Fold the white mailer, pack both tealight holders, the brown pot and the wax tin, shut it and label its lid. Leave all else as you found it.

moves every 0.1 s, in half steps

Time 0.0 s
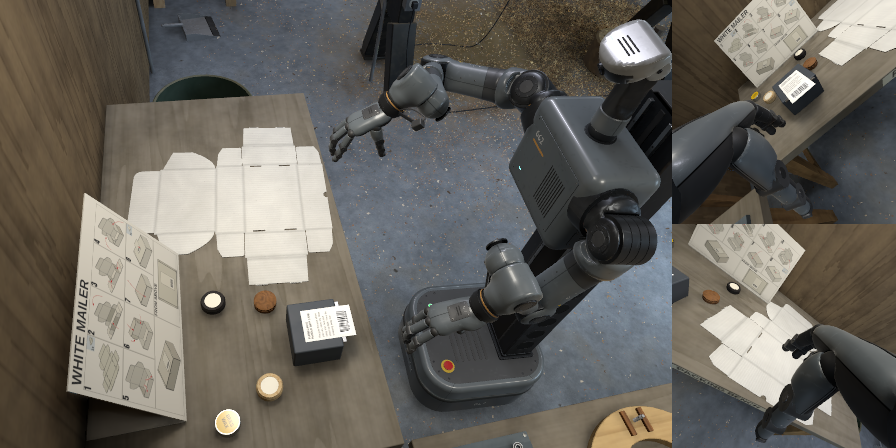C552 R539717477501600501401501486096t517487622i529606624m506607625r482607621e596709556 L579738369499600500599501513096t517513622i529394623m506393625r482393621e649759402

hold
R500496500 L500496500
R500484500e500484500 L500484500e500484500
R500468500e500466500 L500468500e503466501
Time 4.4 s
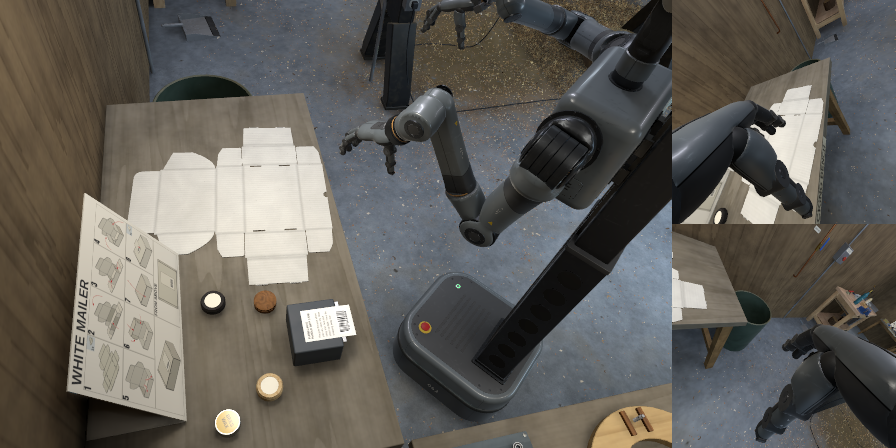C552 R598690572501600500424500565096t517487622i529606623m506607625r482607621e694682582 L545711470499600500576501435096t517513622i529394623m506393625r482393621e615732440

B535500500
L491504508 B545500500
B555500500
B560500499
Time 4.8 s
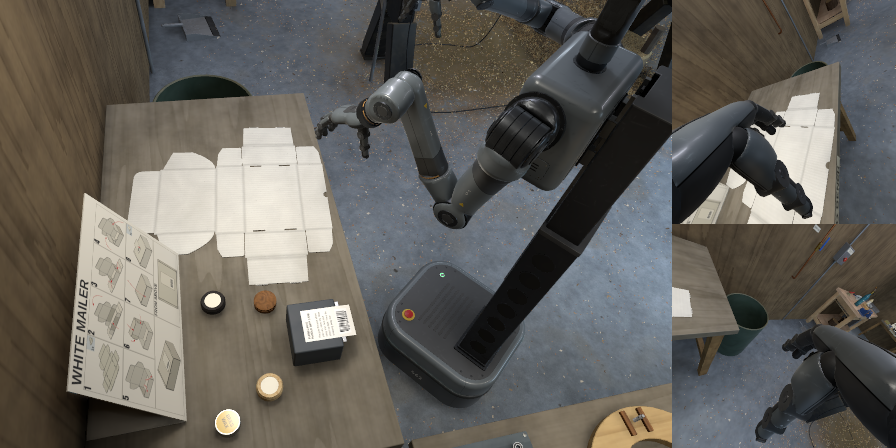C552 R581691586501600500424501565096t517487622i529606623m506607625r482607621e680682595 L528712485499600500576501435096t517513622i529394623m506393625r482393621e601732452

B563500499
R500500500 B564500499
B563500499
B559500499
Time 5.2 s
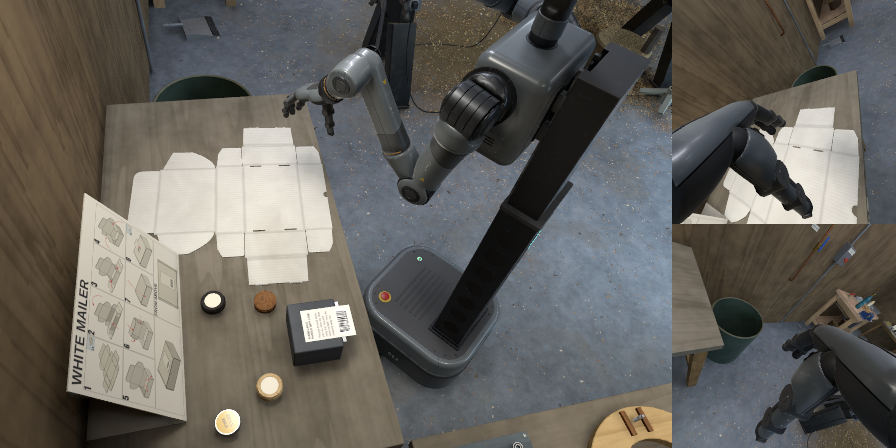C552 R561691604501600500424501565096t517487622i529606623m506607625r482607621e659682612 L507712503499600500576501435096t517513622i529394623m506393625r482393621e580732470

B551500499
B542500499
B531500500
B519500500
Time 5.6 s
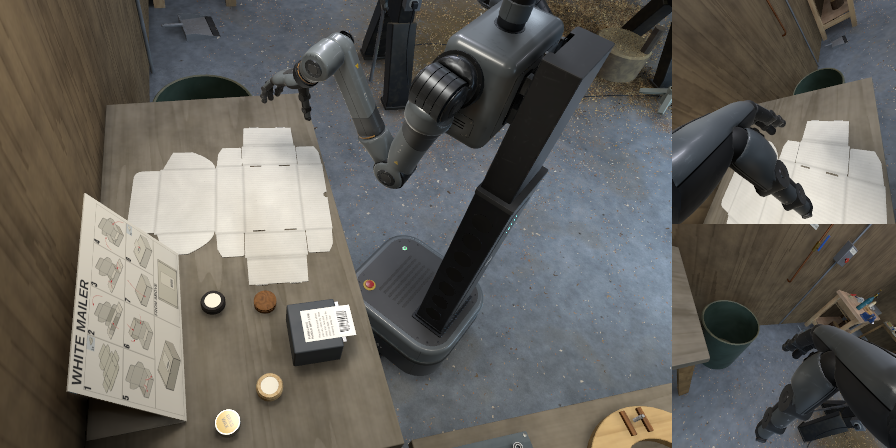C552 R548691615501600500424501565096t517487622i529606623m506607625r482607621e645682624 L494712514500600500576500435096t517513622i529394623m506393625r482393621e566732482

B507500501
B501500507
B499500518
B499500531
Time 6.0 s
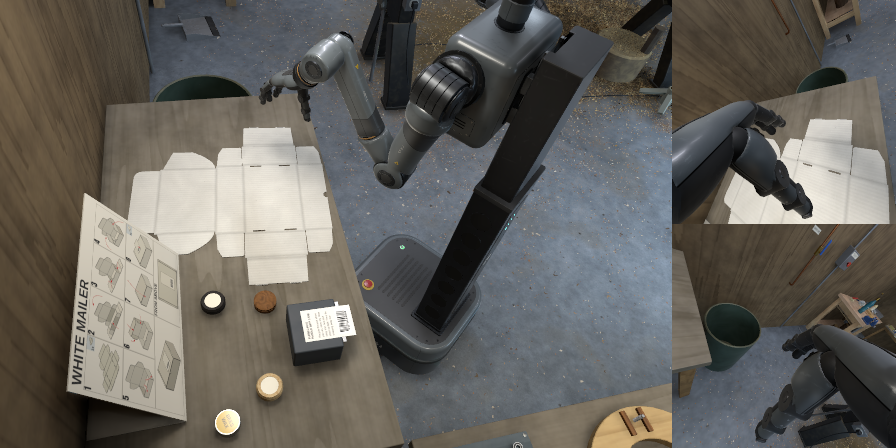C552 R545690613501600500422501562096t517487622i529606623m506607625r482607621e641682626 L494712510499600500578501438096t517513622i529394623m506393625r482393621e565732482

R495502499 B500500542
L496502498 B500500551
B500500559
R501498497 B500500566
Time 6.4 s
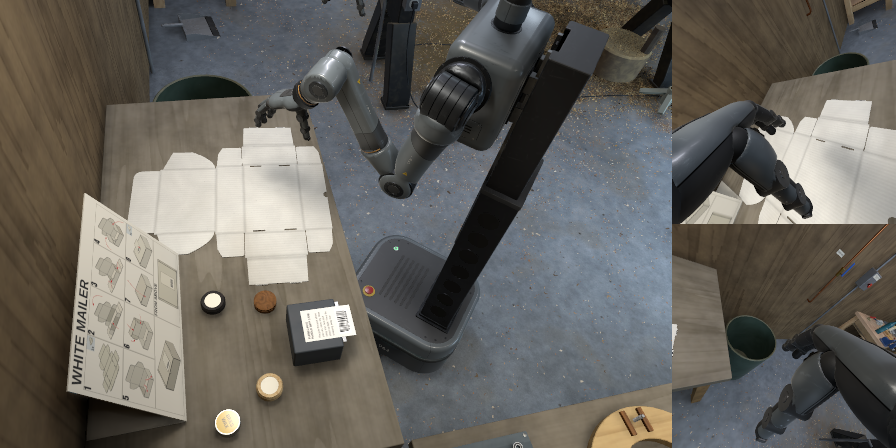C552 R527691599501600500413501549096t517487622i529606623m506607625r482607621e623683627 L493712489499600500587501451096t517513622i529394623m506393625r482393621e568732474

B500500571
L501500497 B500500576
R499500498 B500500578
R499500498 B500500579
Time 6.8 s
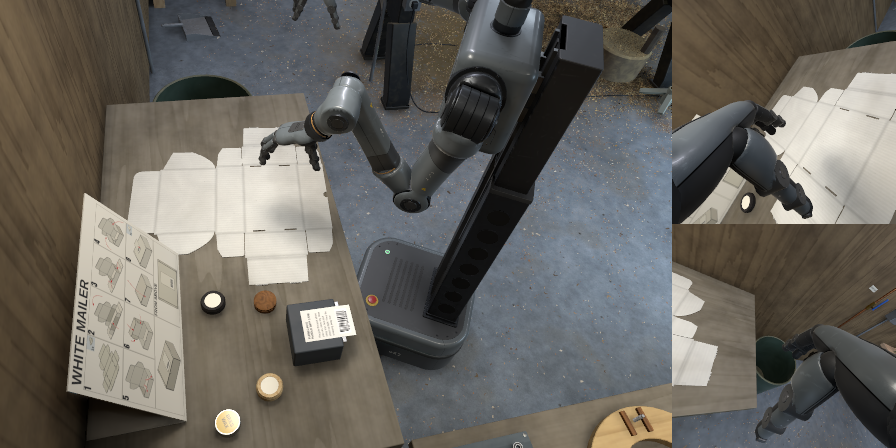C552 R507691575501600500404501529096t517487622i529606623m506607625r482607621e595682624 L499712460499600500596501471096t517513622i529394623m506393625r482393621e575732463

Le501498509 B500500580
B500500578
B500500574
B500500569
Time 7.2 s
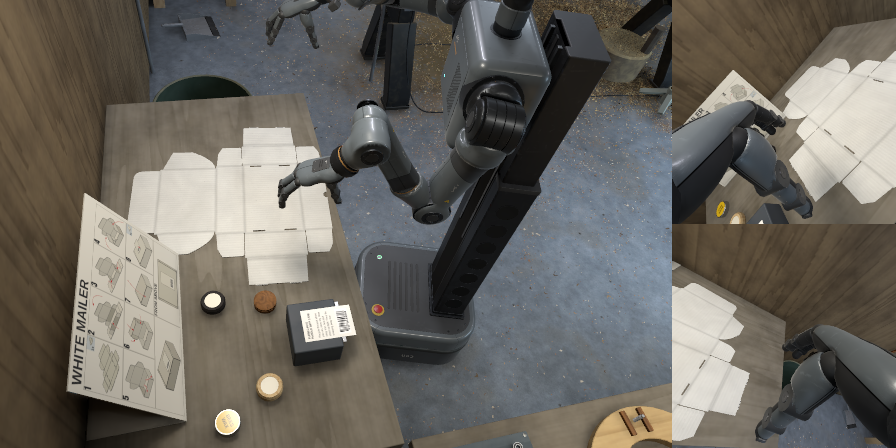C552 R494691547501600501400501506096t517487622i529606623m506607625r482607621e567682614 L512712433499600500600501494096t517513622i529394623m506393625r482393621e585732454

B500500561
B500500553
L499500503 B500500543
R502500503 B500500533
